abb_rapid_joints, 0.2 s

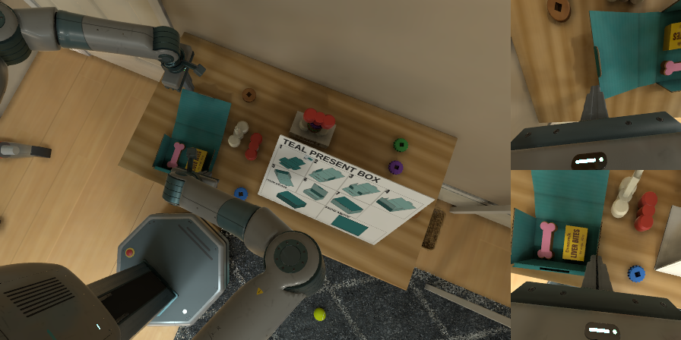R joints 84 6 -119 110 -124 64 -89, 483 79 48, 24 11 -96, 44 -90 0, 2. L joints 84 42 -109 83 87 -67 -21, 653 332 64, 1 0 -100, -90 -44 -1, 0. Torso joints 768. Base. Camera 512 -132 1009, 10 11 -99, 69 -72 -1
T_ROB_R: MoveAbsJ [84.4,5.9,-118.7,110.2,-123.8,63.7,-89.2], vmax, fine, tool0;
T_ROB_R: g_MoveTo 1.7;
T_ROB_L: MoveAbsJ [83.7,42.3,-108.6,83.3,87.1,-67.2,-21.2], vmax, fine, tool0;
T_ROB_L: g_MoveTo 0.0;
Set_torso [768.4];
Set_base [0.0,0.0,0.0];

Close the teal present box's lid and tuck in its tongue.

T_ROB_R: MoveAbsJ [84.7,5.6,-118.8,109.6,-122.9,63.2,-89.8], vmax, fine, tool0;
T_ROB_R: g_MoveTo 0.4;
T_ROB_L: MoveAbsJ [88.0,45.2,-107.3,93.0,89.5,-72.6,-15.8], vmax, fine, tool0;
T_ROB_L: g_MoveTo 3.3;
